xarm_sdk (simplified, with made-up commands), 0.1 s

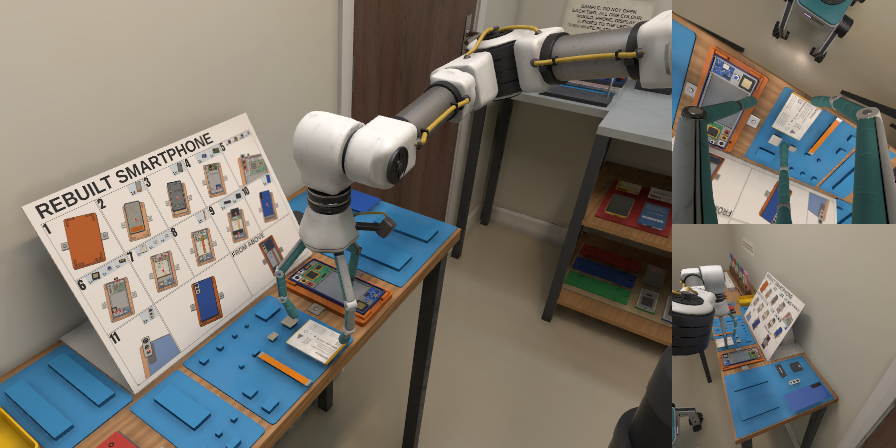R 479 6 46, 0 0 -100, 5 100 0, 94, tips 0 -53 200, 46 27 200, -46 26 200. Base. Camera 149 524 612, 44 -72 -54, -85 -53 1
arm.set_servo_cartesian([478.9, 6.0, 46.1, 179.9, 0.2, 177.3])
arm.set_gripper_position(455)
arm.move_thumb(0.0, -53.2, 199.5)
arm.move_index(46.1, 26.6, 199.8)
arm.move_middle(-45.9, 26.5, 199.6)
base.move(0.0, 0.0, 0.0)

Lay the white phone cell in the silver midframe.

arm.set_servo_cartesian([479.3, 6.0, 29.2, 179.9, 0.2, 177.2])
arm.set_gripper_position(457)
arm.move_thumb(0.0, -53.4, 199.6)
arm.move_index(46.5, 26.7, 199.8)
arm.move_middle(-45.9, 27.0, 199.5)
base.move(0.0, -0.1, 0.0)
